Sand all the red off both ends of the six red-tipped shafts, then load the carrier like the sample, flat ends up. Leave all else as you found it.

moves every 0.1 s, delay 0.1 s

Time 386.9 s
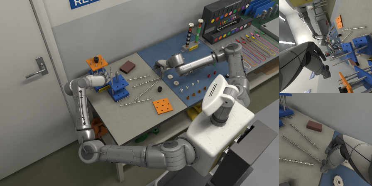C551 R529833560483598489445500584012t516530623i518569624m507547580r489544571e641766543 L444776506511534593401501511008t517467622i518431624m507454580r489457571e443782386

R503509493500507500500t500502500i499499500m500501500r500499500
R503514491500509500500t500502500i500499500r500499500
R503515491500508500500t501506499i501496499m500500498r500500498
R502514493500505500500t500501500i500501500m500500501r500501500
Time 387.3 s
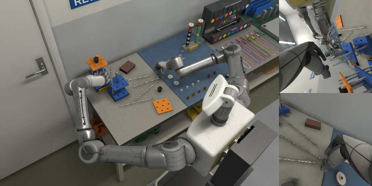C551 R530836558482598490452500588009t517532622i518568624m507547580r489543571e640769543 L444776506511534593401500511008t517467622i518431624m507454580r489457571e443782386

R501510497m500500501
R501506499r500500502
hold
hold
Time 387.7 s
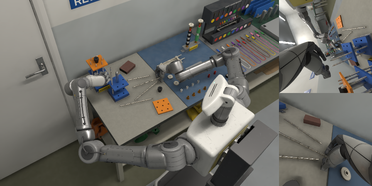C551 R531841557481598491456500590007t517534622i518568623m507547581r489544571e639773543 L444776505511534593401500511008t517467622i518431624m507454580r489457571e443782386

Rt500503501i500497501
Rt501504501i500496501
hold
Rt501505500i501495500
Rt501506500i501495500
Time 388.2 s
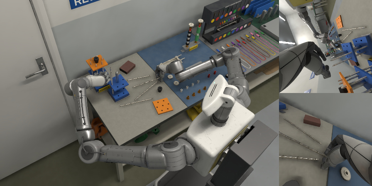C551 R531841557481598491456500590003t517537623i519565624m507547581r489543572e639773543 L444776505511534593401500511008t517467622i518431624m507454580r489457571e443782386

Ri500495500
Rt501505500i500495500
Rt500502499i500498499
Rt500505498i501496498m500500498r500500498
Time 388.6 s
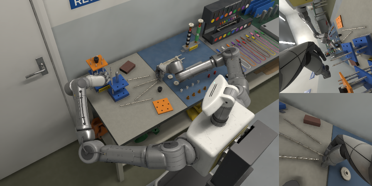C551 R531841557481598491456500590000t518541623i519561624m507547580r489543572e639773543 L444776505511534593401500511008t517467622i518431624m507454580r489457571e443782386

Ri501496497m500500496r500500497
Rt501506498i501494498r500500497
Rt500506498m500500497r500500497
hold
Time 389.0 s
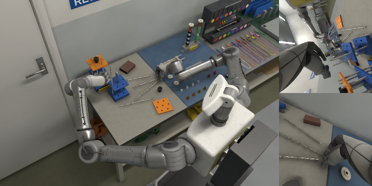C551 R531841557481598491456500590000t518542622i519560623m507547577r489543569e639773543 L444776506511534593401500511008t517467622i518431624m507454580r489457571e443782386

hold
R500494499501500498500t500505498m500500498r500501499
R499486499503500495500
R496475497505500490500
